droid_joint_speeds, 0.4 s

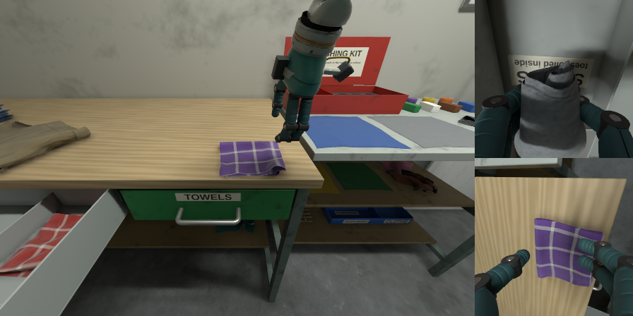R joints 112 46 -112 99 83 -46 -107, 545 -93 920, 37 9 -93, -92 -11 -38, 59, tips 0 -39 146, 12 37 147, -12 38 146. L joints 15 99 -60 139 39 -50 -20, 199 391 766, 13 4 -99, -1 100 4, 16, tips 0 18 146, 12 -15 147, -12 -16 147. Torso joints 481. Base. Head 0 33. Camera 197 0 1056, 84 0 -54, 0 -100 0

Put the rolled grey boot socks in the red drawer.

[0.00, 0.00, 0.00, 0.00, 0.00, 0.00, 0.00, 0.53, 0.000, 0.000, 0.000, 0.000, 0.000, 0.000, 0.000, 0.000, 0.000, 0.15, -0.36, -0.06, -0.25, 0.25, -0.41, -0.23, 0.90, 0.000, 0.000, 0.000, 0.000, 0.000, 0.000, 0.000, 0.000, 0.000, 0.000, 0.000, 0.000, 0.000, 0.00, 0.00]
